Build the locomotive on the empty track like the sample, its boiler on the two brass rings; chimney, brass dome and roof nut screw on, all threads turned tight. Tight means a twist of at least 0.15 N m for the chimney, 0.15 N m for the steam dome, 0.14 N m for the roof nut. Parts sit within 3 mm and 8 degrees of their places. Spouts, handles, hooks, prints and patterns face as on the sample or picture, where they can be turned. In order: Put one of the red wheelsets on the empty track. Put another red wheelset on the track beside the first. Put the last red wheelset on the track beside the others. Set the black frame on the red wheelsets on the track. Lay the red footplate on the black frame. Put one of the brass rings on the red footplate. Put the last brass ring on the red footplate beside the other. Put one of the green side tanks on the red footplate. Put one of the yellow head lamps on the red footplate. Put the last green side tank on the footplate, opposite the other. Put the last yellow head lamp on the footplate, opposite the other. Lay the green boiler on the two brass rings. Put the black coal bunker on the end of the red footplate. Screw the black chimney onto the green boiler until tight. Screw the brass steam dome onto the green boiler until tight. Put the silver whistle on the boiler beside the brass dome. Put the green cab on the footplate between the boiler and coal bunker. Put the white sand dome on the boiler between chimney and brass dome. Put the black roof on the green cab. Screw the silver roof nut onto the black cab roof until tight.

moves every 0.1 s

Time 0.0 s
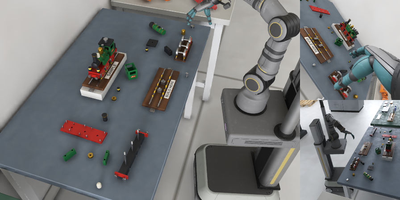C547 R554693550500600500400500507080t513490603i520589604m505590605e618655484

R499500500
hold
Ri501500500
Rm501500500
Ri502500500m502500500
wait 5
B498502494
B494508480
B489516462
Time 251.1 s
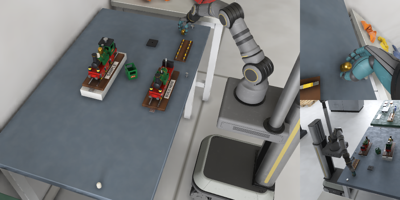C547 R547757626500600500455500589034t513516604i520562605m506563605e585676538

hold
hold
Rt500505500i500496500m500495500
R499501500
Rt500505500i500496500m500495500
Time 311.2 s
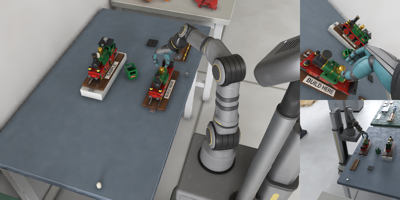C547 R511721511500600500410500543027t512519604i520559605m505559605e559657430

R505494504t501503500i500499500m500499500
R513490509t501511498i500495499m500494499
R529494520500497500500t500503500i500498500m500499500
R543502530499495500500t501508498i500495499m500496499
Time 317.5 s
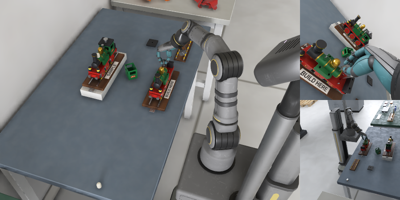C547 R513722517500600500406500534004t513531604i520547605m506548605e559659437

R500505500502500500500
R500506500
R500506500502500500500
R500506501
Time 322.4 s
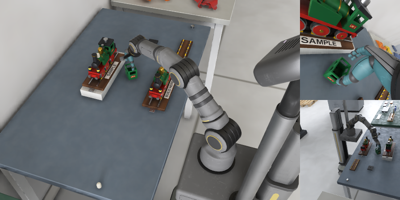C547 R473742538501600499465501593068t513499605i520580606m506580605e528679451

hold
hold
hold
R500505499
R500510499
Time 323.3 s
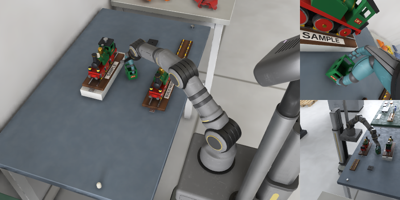C547 R473747537500600499465501593068t513499605i520580606m506580605e527679451

hold
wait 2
R500500500t500505500i500496500m500495500
R500501500
Ri500496500m500495500
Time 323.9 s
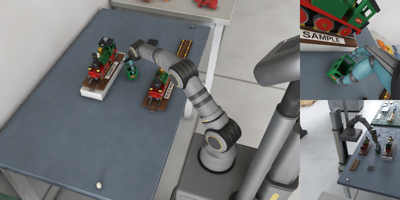C547 R473747537500600499464501593061t513502605i520577606m506576606e527680451

Rt500504500i500496500m500495500
Rt500505500i500496500m500495500
Ri500496500m500495500
Rt500499500i500496500m500501500
Rt500507500i500498500m500497499
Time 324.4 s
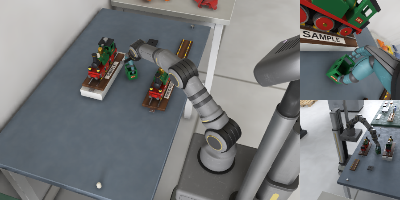C547 R473748537500600499464501593055t513504605i520573605m506573606e527680451

Rt500516499i500495500m499493499
Rt501523498i499492500m499489498
R500499500501500501500i499491500
R500498500t501522497i499489499m500488498
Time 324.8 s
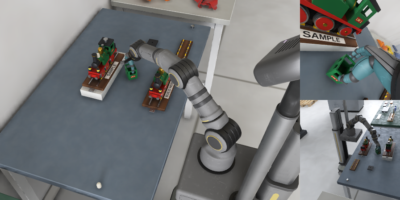C547 R473748537500600500464500593053t513507605i520573606m505572605e527680451

R500490500
R501481500500500500500
R506469499500498500500
R513461497500496500500
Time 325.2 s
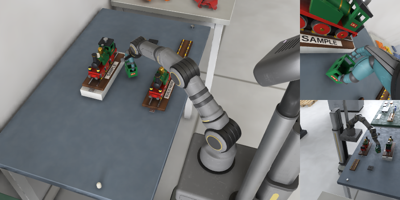C547 R474742537500600500464500593052t513507605i520572605m505572605e528678450

R523459494500490500500
R529460492500484500500
R534463491500479499500
R535464491500477499500
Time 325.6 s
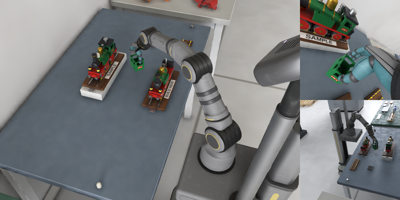C547 R483730535500600500449500586052t513507605i520572605m505572605e538670448

R536464491500476499500
R536464491500475500500
R536464491500475500500
R536465491500475500500
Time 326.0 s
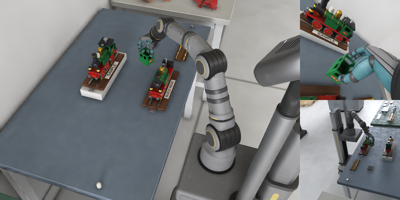C547 R495718532500600500428500569052t513507605i520572605m505572605e549665446

R535465491499476500500
R535465491499476500500
R536465491500476500500
R536467491500476500500
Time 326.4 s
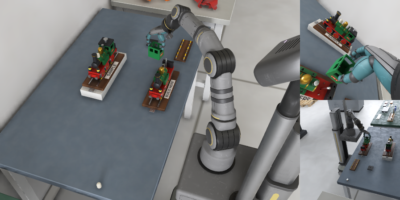C547 R506708529500600500412500548052t513507605i520572605m505572605e555663445

R536479491500481500500
R533493492500487500500
R524508494
R513517497
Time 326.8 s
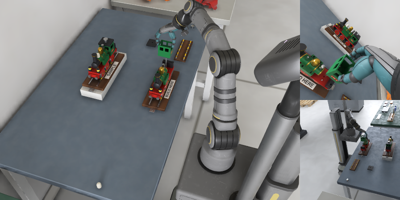C547 R516705527500600501406500535052t513507605i520572605m505572605e559662444

R505516499
hold
R500504500499500499500
hold
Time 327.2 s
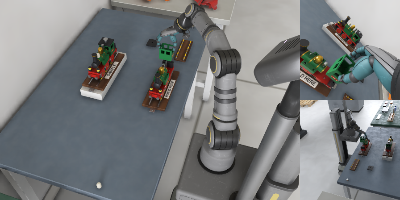C547 R517709526500600500406500534052t513507605i520572605m505572605e560662444

hold
hold
R499502500501500500500
R498504500502499499500
R498506500
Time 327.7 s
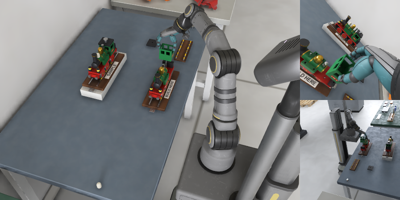C547 R517709527501600501406501534052t513507605i520572605m505572605e560662444

R498506500
R499507499
R500507499
R500507500
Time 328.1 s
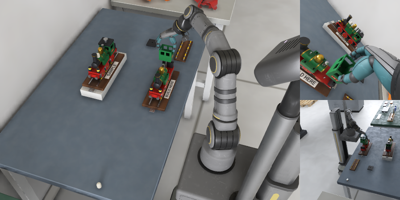C547 R516711526501600502406501534052t513507604i520572605m505572605e560662444

hold
Rt502521496i499486499m500492499
hold
R499502500
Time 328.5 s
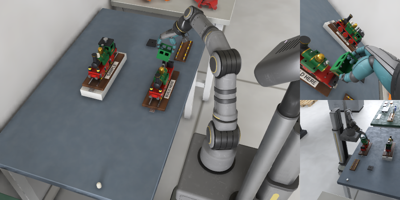C547 R516712526502600502406501534042t512511604i520569605m505563604e560662444

Rt502522496
R500497500t502519497i500491500m500496500
R500489500t502516498i500492500m500498500
R506477498499500501500t502514498i500493500m500499500
